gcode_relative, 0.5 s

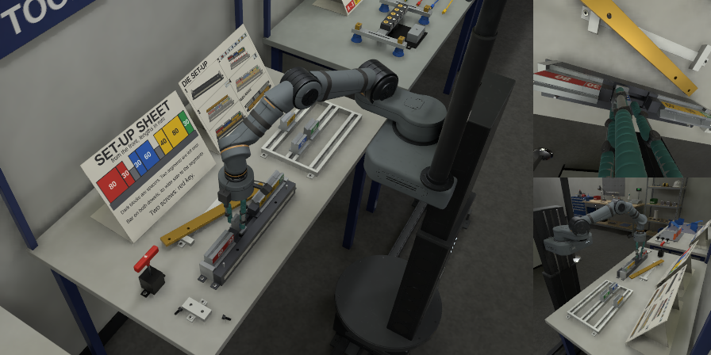R 421 433 947, -1 0 -100, 87 -49 0, 35. Base. Camera -220 1310 2295, 36 -58 -73, -85 -53 0

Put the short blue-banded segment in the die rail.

G91 G1 X0.2 Y6.3 Z-14.0 A0.0 B0.0 C0.0 S25.6
